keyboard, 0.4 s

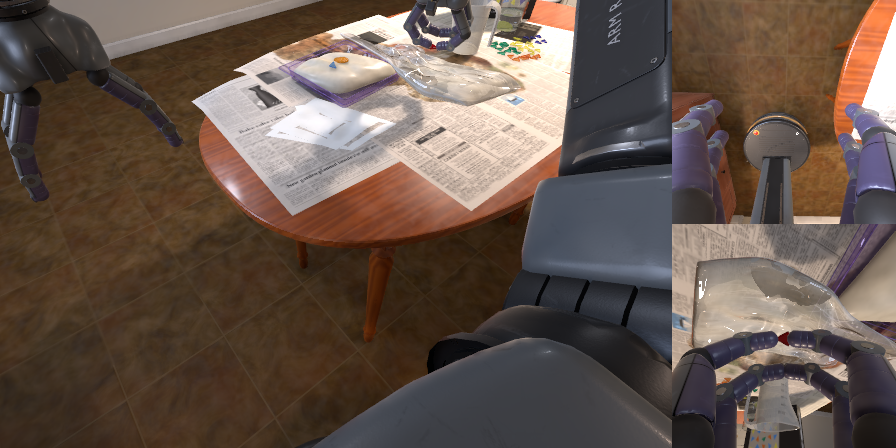R 236 370 878, 12 96 27, -90 -1 43, 10, tips 22 -15 156, 22 14 157, -22 7 157, -22 -7 157. L -315 312 394, 0 100 0, 78 0 62, 151, tips 22 88 176, 22 -88 176, -22 -88 176, -22 88 176. Camera 471, 0 76 65, 100 0 0

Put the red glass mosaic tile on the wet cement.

R> a94 f9 w13 q15 l1 x10
